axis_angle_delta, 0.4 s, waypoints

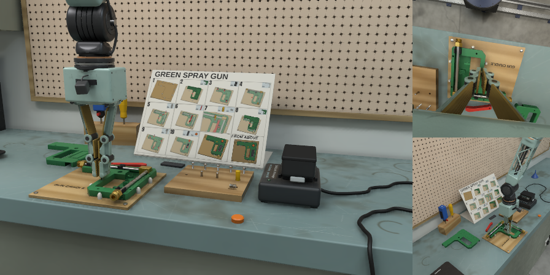R 712 79 57, 0 0 -100, 0 100 0, 4. Camera -65 -395 349, 94 25 -24, 26 -97 1

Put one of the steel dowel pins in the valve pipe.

position: 0.0 0.0 -1.5; rotation: -0.30 -0.95 -0.11 0.1; gripper: 0.0
